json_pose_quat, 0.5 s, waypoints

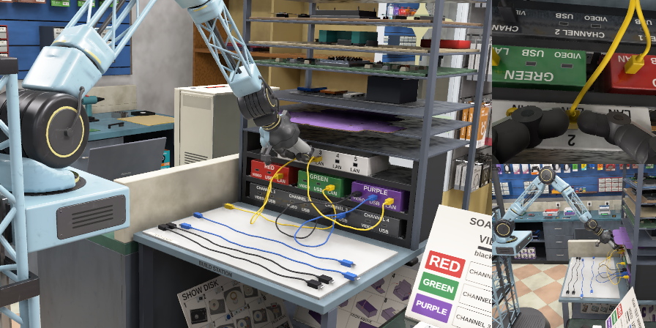R 913 82 205, 74 7 -66, -9 100 1, 7, tips 0 -17 159, 30 94 176, 0 13 161, -30 94 177. Base. Camera -443 -998 579, 71 67 -23, 69 -72 3
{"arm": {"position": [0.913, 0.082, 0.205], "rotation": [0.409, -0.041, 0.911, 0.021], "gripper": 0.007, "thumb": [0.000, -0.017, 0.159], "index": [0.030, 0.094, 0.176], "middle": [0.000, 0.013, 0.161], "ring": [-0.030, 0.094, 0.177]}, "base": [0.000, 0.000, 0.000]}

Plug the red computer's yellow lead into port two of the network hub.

{"arm": {"position": [0.929, 0.082, 0.208], "rotation": [0.483, -0.056, 0.874, 0.032], "gripper": 0.000, "thumb": [0.000, 0.001, 0.147], "middle": [0.000, -0.015, 0.142]}}
